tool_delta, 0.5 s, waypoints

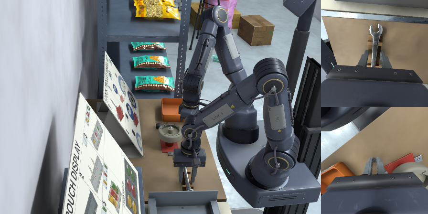R 173 990 1436, 1 100 0, -38 1 -93, 12. L 153 1002 1145, 0 100 0, -100 0 -7, 34. Camera 1025, 3 52 85, 100 -6 0

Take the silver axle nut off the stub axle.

R501500520499499504521 L500500500
